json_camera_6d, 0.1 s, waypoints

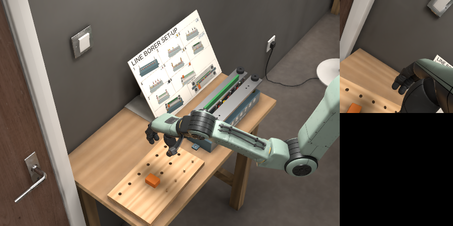R -27 109 1608, -8 61 79, -69 -61 40, 54, tips 19 20 148, 31 92 150, 8 93 150, -14 49 79. Base. Camera 1426, 0 -68 -73
{"arm": {"position": [-0.027, 0.109, 1.608], "rotation": [-0.722, 0.508, -0.469, -0.687, -0.609, 0.396], "gripper": 0.054, "thumb": [0.019, 0.020, 0.148], "index": [0.031, 0.092, 0.150], "middle": [0.008, 0.093, 0.150], "ring": [-0.014, 0.049, 0.079]}, "base": [0.000, 0.000, 0.000]}

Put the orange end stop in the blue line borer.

{"arm": {"position": [-0.050, 0.157, 1.614], "rotation": [-0.659, 0.552, -0.511, -0.745, -0.571, 0.345], "gripper": 0.054, "thumb": [0.019, 0.019, 0.148], "index": [0.031, 0.093, 0.150], "middle": [0.008, 0.093, 0.149], "ring": [-0.014, 0.049, 0.078]}, "base": [0.000, 0.000, 0.000]}
